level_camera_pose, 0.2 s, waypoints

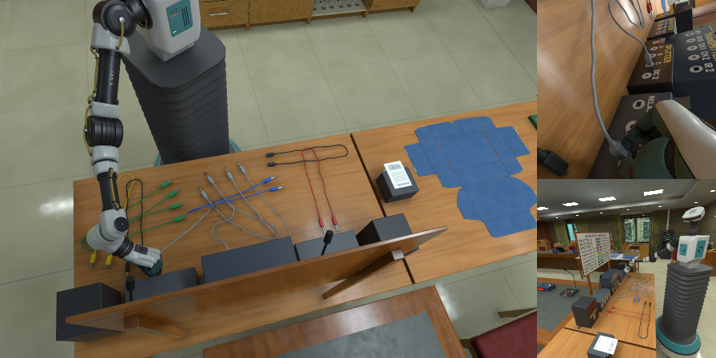R -284 1175 221, 11 82 -56, 98 -1 19, 0, tips 17 37 124, 16 59 126, 7 45 63, -10 43 55, -22 42 51. Base. Camera 1231, 7 89 45, 100 -8 0
R429794305511582444598499519000t500500500i500500500m500500500r500500500l500500500 B500500500

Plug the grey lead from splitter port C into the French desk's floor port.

R428793304511582443598500518000t504534481i508461477
